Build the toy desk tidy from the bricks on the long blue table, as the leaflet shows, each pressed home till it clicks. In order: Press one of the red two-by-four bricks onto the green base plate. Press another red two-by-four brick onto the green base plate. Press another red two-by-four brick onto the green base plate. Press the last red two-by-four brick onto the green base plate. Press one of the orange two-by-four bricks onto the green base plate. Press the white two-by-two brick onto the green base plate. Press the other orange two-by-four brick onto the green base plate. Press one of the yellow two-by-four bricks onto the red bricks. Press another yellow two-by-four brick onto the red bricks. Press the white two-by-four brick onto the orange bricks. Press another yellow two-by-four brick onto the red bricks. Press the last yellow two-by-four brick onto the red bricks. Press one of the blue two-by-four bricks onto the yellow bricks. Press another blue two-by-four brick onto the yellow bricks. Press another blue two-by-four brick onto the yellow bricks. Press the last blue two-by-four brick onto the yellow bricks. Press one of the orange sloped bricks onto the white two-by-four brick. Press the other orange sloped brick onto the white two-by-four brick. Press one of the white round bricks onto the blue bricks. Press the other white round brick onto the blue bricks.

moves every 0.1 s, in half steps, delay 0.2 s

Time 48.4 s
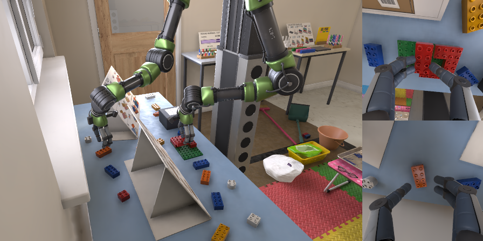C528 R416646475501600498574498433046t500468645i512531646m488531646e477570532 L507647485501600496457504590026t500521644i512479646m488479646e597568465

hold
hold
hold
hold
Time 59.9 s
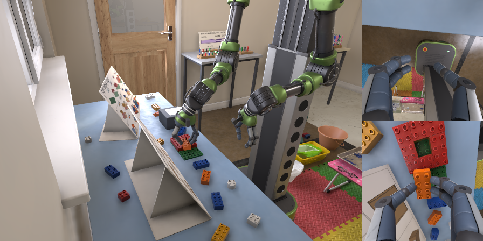C528 R508647476503600502595497530026t500479644i512522646m488522646e560577558 L571642473500600500457500590046t500532645i512468646m488469647e652573503

R499532503
R498528507498498501500
hold
hold
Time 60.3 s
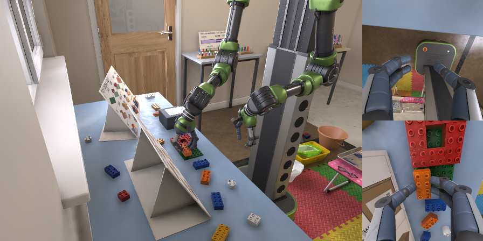C528 R507652473503600501591497542026t500479644i512522646m488522646e559576555 L572642474500600500457500590046t500532645i512468646m488469647e652573503

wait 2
R499500503
R497504503499500503500
R497508503
R499510503
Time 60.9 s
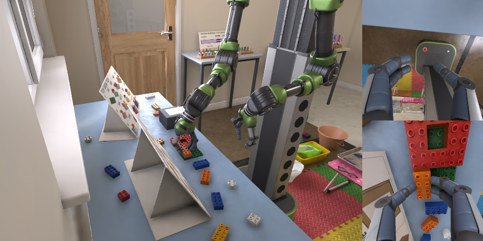C528 R507654474502600501590498543026t500479644i512522646m488522646e559576556 L572642474500600500457500590046t500532645i512468646m488469647e652573503

R501514502
R501520502
R501528502
R501534502
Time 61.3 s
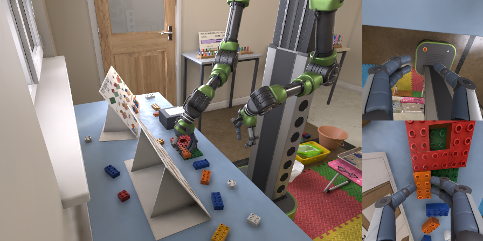C528 R506655474501600500590499543026t500479644i512522646m488522646e559576556 L572642474500600500457500590046t500532645i512468646m488469647e652573503

R501532502
Rt500519493i500484496m500484496
hold
hold
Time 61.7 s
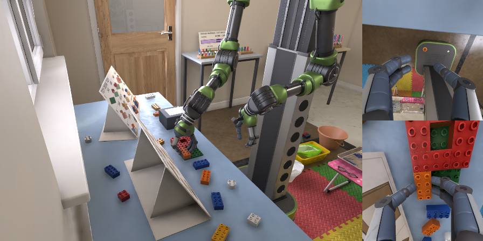C528 R506657474501600500590499543025t500480644i512523645m488523645e558575555 L572641474500600500457500590046t500532645i512468646m488469647e652573503

hold
hold
R503508503t500509497i500491498m500491498 L479502469500496500500
R503494503t500499500i500499500m500499500 L460504438500490500500
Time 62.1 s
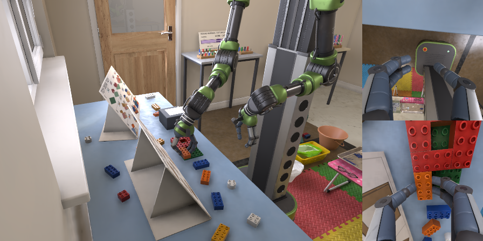C528 R506657473501600500590499543025t500481643i512524645m488523645e558575554 L572641474500600500457500590046t500532645i512468646m488469647e652573503

R503492503t500499500i500501500m500501500 L440506400500484500500
R501488502t500498500i500503500m500503500 L434508381500482500500
R501470502t500498500i500503500m500503500 L440508366500482500500
R501448504t500501500i500500499m500500499 L448508361498480501500
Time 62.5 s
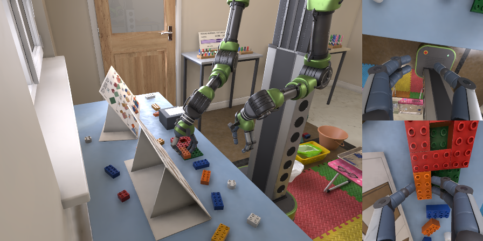C528 R506656474501600500590499543029t500478644i512525646m488525646e559576555 L565642463500600500452500588046t500532645i512468646m488469647e644576501

R500426513500506500500t500494500i500504500m500504500 L459508355498480501500
R496412525500510500500t500493501 L469508354498480501500
R484404552500516500500t500492501i500504501m500504501 L481508350498480501500
R473404581500518500500 L491508351497480499500
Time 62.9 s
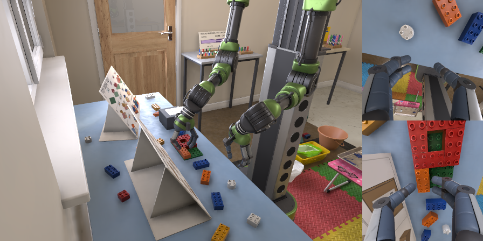C528 R506648475501600500591499541035t500475644i512527645m488527646e560577557 L556644439500600501442499582046t500532645i512468646m488469647e626580490

R464420612502520499500t500497501m500502501 L504508351497480499500
R457440629502522499500i500501500 L515506353497480499500
R453466641503522501500 L528506353498480501500
R452482645501522502500 L536506359498480501500
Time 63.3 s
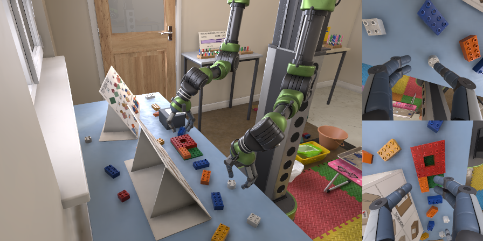C528 R502633488501600500595499532044t500469645i512530646m488531647e562579566 L555646414500600501433500574046t500532645i512468646m488469647e614580475

R453494647501522502500 L538506377498482501500
R454498643501522502500 L535504404497486499500
R458500624503520501500 L525502443
R467500600503516501500 L512500475499496498500
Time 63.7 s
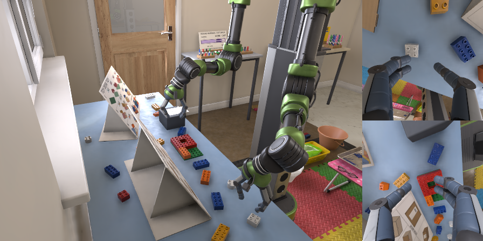C528 R493629512501600499598500519046t500468645i512531646m488531647e568581578 L560647390499600501425499566046t500532645i512468646m488469647e608577458

R480500564
hold
L501498502
hold
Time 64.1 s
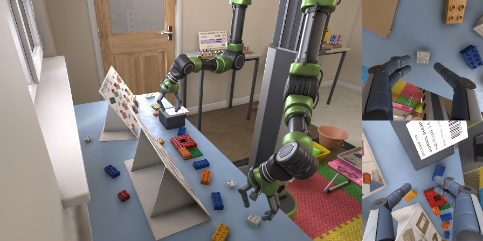C528 R488629527500600500599500511046t500468645i512531646m488531647e572581583 L563648385500600500423500564046t500532645i512468646m488469647e608575452

R501500502
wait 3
R499500503 L499498503
hold
hold
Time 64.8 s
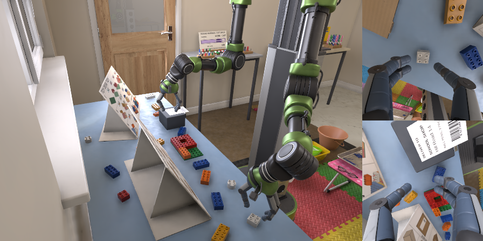C528 R488629528500600501599500511046t500468645i512531646m488531647e573581583 L562648385500600500423500564046t500532645i512468646m488469647e608575452

hold
L501518502
L499540503t500496499i500503499m500504499
L499552503t500497500i500503500m500503500
L499548503t500495499i500504499m500504499
